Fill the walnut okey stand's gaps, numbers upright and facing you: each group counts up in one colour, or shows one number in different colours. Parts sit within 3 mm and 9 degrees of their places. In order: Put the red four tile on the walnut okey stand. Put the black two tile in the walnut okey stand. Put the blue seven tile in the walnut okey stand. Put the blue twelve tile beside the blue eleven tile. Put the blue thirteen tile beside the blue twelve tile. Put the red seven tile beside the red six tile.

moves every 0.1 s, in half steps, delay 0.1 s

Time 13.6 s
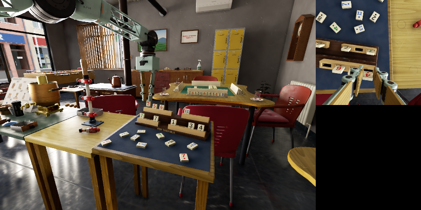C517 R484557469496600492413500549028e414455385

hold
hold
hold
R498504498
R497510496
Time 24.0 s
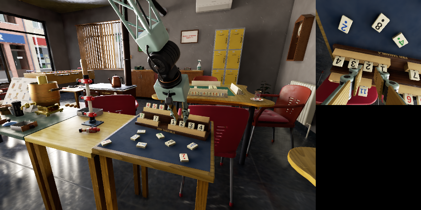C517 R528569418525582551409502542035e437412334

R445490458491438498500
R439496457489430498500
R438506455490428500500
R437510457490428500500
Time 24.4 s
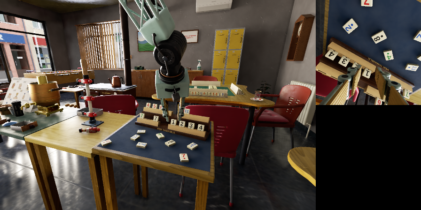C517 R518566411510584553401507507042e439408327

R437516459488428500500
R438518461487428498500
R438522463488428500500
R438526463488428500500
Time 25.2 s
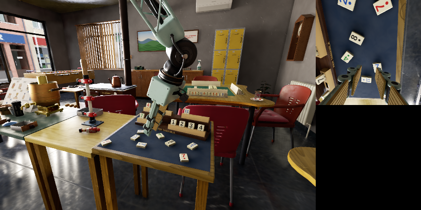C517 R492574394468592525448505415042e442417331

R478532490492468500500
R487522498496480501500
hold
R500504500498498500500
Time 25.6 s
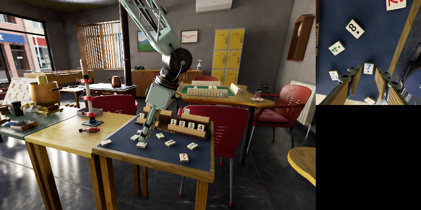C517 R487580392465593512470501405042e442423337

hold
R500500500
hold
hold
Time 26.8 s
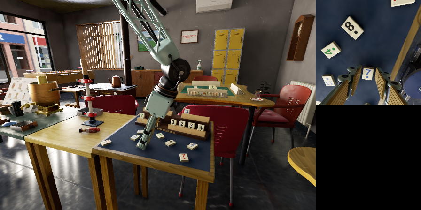C517 R486588392464593510472500404042e443428339

R498500500500500500482
hold
R500500500
hold
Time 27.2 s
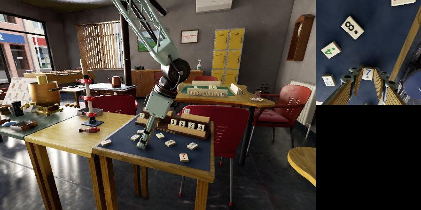C517 R485588392464593510472500404029e443428339

hold
hold
hold
hold
R500486500
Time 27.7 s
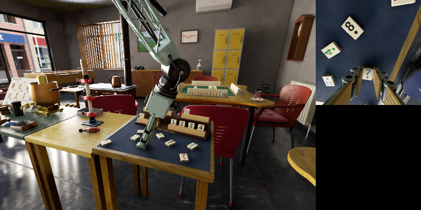C517 R486588392464593510472500404028e443428339

R500470500500502500500
R502464500499512506500
R502468500497524517500
R505468503495538527500
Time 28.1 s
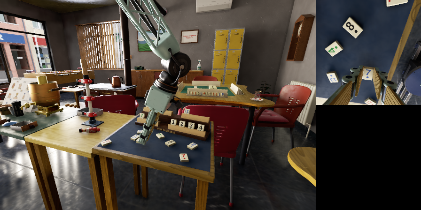C517 R486582392463592512466499406028e442425338

R507462507495550536500
R506462511496558542500
R507462515497564545500
R508462519495564548500
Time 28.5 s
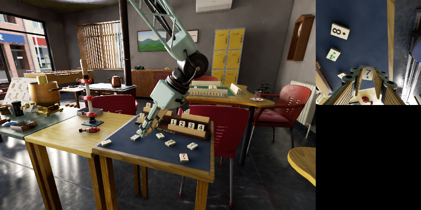C517 R487574394448582524437481425028e448430333

R507464523495564550500
R505470527495564550500
R506470529495564550500
R506474531494562552500
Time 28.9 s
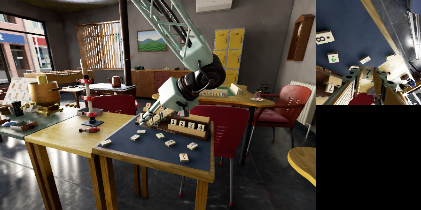C517 R488568398439567542421456457028e455437325

R506476533494560554500
R505478536494560554500
R503480538492558554500
R501482538492558554500
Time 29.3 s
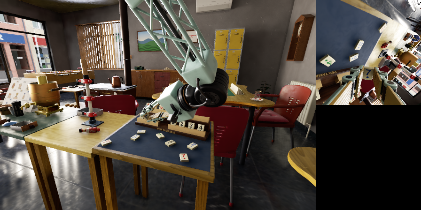C517 R489562407442546567436423499028e458441319

R502486540490556555500
R502486542490556555500
R500488545490554555500
R499490545490554555500
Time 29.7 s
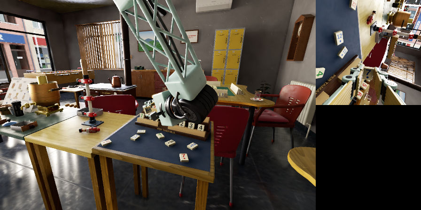C517 R489559416458532585476406524028e458438317

R500492545488554555500
R499494547488552555500
R497496549488552553500
R498500551488552555500
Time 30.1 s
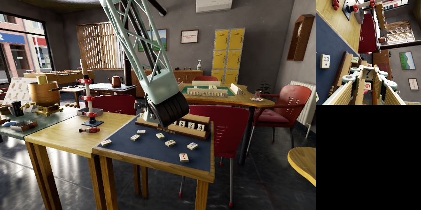C517 R489557425481527594527409532028e454431322

R497500549488552555500
R497504549488552553500
R495510550488554553500
R495516548488554553500
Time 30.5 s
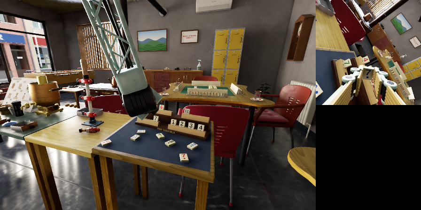C517 R488558436505532594570432519028e445423332

R495522546488556553500
R493528540487556551500
R492534532487556551500
R490538522489556549500
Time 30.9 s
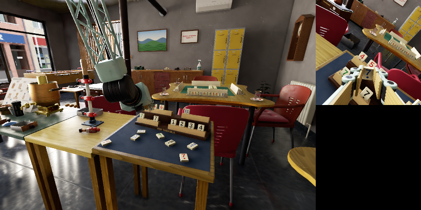C517 R487563445525545585594466490028e432415345

R490538514489552547500
R491534508491544538500
R494526503492536530500
R496518501493524518500
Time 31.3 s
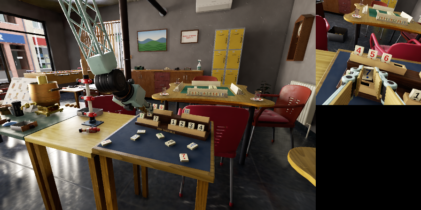C517 R485571447535560572591495459028e422411355

R498510498496514511500
R500504500499506504500
hold
hold
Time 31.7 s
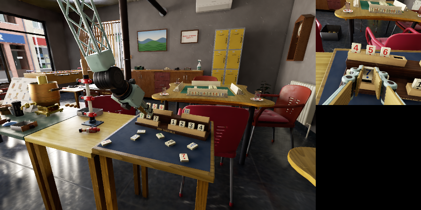C517 R485573447538564567587500451028e418410358

hold
R498506498
R497512496
R499514496
R499516496
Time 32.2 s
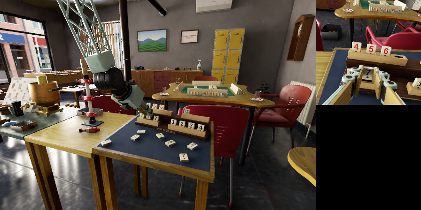C517 R485574447538564567587500451028e419411358

R497516496
R497516496
hold
R500504498
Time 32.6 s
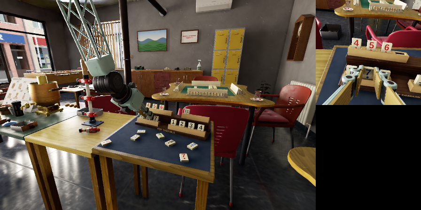C517 R484577446538564567587500451028e420413359

hold
hold
R500500500500500500510
R500500500500500500506
hold
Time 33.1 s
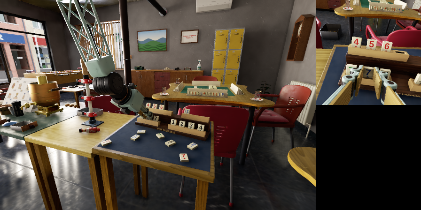C517 R484578446538564567587500451028e420414359

hold
R498496500
R497478494
R491458485
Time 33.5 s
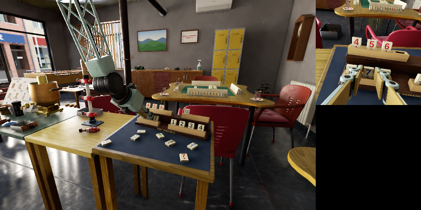C517 R484577446538564567587500451034e420414359

R483448465
R475452444498500500500
R465472413
R454496391496500503508
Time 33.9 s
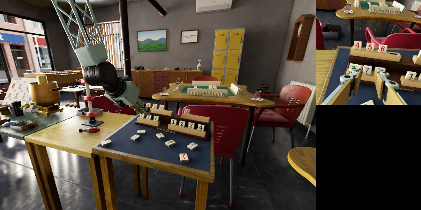C517 R480567436538564566587500451034e417403354

R453522381
R454538387496500503500
R466552407
R475556434496498503500
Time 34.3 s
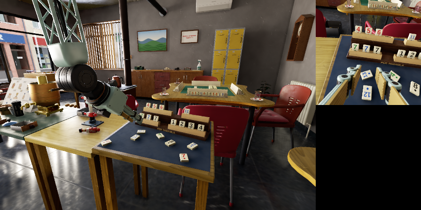C517 R471572412538566565587499450042e421399345

R487552464
R498536488498500502500
R500520498
hold
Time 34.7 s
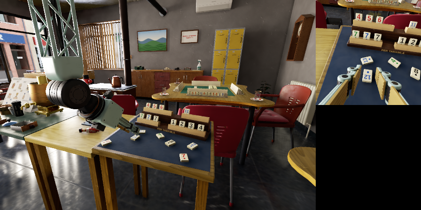C517 R468581405537567565587500450042e427406344

hold
hold
R505514503
R505526507
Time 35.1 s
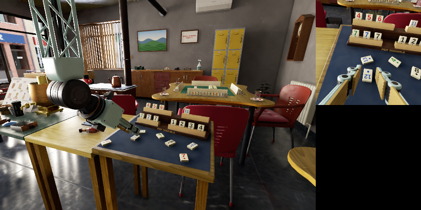C517 R468581405537567564587500450042e428407344

R506532509
R503526507
R503518504
R502510502
